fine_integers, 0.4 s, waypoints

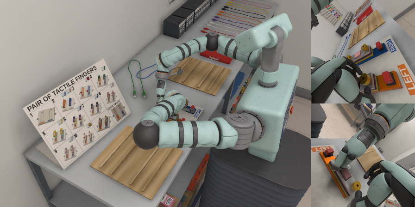R 472 46 939, 0 0 -100, -26 96 0, 21, tips 13 16 90, 14 62 92, 5 36 62. L 392 58 906, 0 0 -100, -47 89 0, 21, tips 13 -16 90, 14 -63 91, 5 -36 63. Base. Camera 11 926 1847, 36 -64 -68, -87 -50 1
47173,4591,93894,4195,-31129,-15,2088,1335,1597,9010,1366,6244,9154,496,3645,6248,39213,5805,90619,-7529,30485,33,2067,1348,-1632,9011,1364,-6286,9126,520,-3633,6267,0,0,0

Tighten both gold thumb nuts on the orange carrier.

47258,5885,92373,9426,-29944,61,2110,1343,1570,9009,1372,6277,9136,494,3647,6259,39203,5786,90509,-8492,30263,8,2107,1412,-1614,9016,1360,-6227,9127,521,-3637,6295,2,20,-1
